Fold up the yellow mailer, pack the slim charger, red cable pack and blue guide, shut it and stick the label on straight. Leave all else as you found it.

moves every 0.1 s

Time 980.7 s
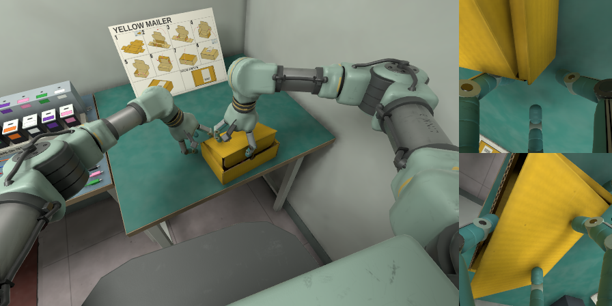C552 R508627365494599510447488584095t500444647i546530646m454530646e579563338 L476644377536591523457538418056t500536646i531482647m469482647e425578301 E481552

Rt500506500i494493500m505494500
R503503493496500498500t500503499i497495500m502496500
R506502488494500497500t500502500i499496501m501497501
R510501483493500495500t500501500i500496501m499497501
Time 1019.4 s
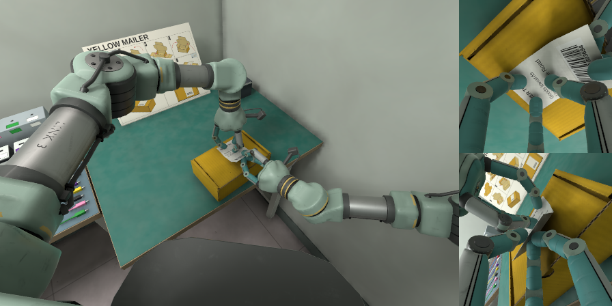C550 R515631355438524575515597481005t500480647i506499645m495499645e612591288 L503632371503600494552493415027t500522647i519490646m481490646e448553333 E507550

Rt500495499
Rt500495499 Li502497502
Rt500494500 Li502497502m500495502
Rt500497500 Lt500498500
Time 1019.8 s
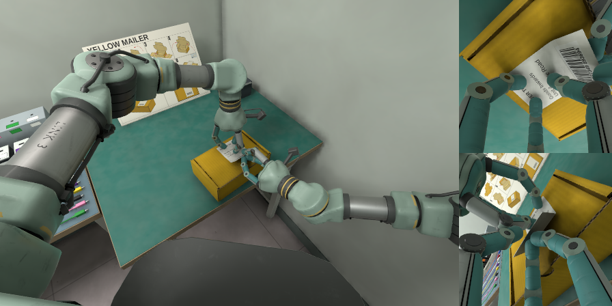C550 R515631355438524575515597481010t500473646i506498644m495498645e612591288 L503632371502600494552494415030t500525647i518489646m480489646e448553333 E507550

Lt500497499
Rt500501500 Li503497502
hold
Lm500495502
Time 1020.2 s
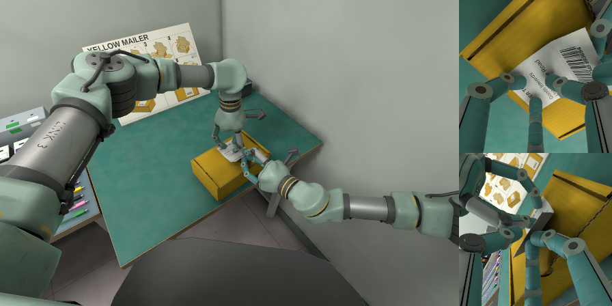C550 R515631355438524575515597481010t500474646i506498644m495498645e612591288 L503632371502600494552494415028t500522646i518489646m481489646e448553333 E507550

hold
hold
R499500501
Li503497503
hold
